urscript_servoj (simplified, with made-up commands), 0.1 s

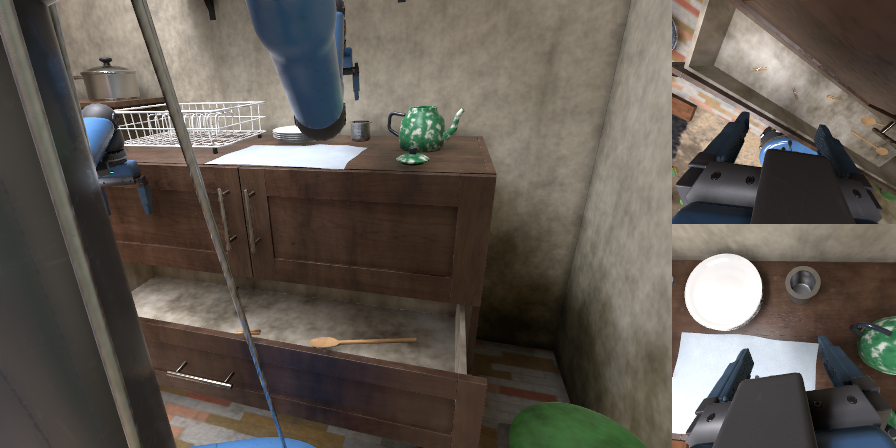R joints 12 47 89 -1 -105 -2, 709 -352 953, 51 -13 -85, -19 -98 3, 94. L joints 0 25 87 1 -110 0, 574 215 708, 4 -1 -100, -1 -100 1, 94. Torso joints 488. Base. Camera -373 -218 1010, 92 -10 -38, -12 -99 -4
right: servoj([0.2020, 0.8233, 1.5528, -0.0243, -1.8373, -0.0328])
right: rq_move(0)
left: servoj([0.0043, 0.4317, 1.5263, 0.0150, -1.9282, -0.0078])
left: rq_move(0)
set_torso([0.488])
set_base([0.000, 0.000, 0.0000])

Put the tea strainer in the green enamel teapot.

right: servoj([0.2113, 0.8355, 1.5030, -0.0230, -1.7904, -0.0315])
left: servoj([0.0037, 0.4320, 1.5241, 0.0146, -1.9267, -0.0075])
set_base([0.000, 0.000, 0.0001])
